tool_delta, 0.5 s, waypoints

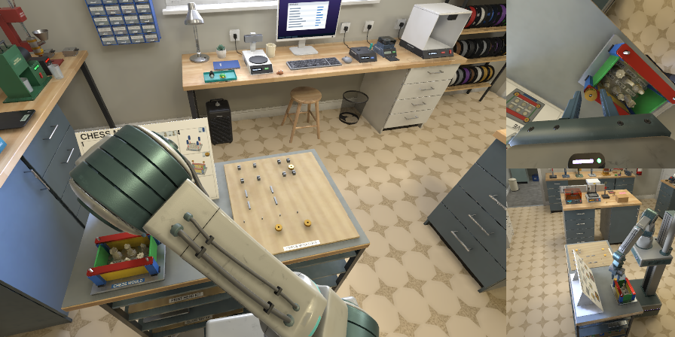R -310 645 398, 0 100 1, -57 0 -82, 35. Base. Camera 747, 0 71 71, 100 0 0

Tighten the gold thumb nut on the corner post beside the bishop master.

R500500500500500390500 B500500500
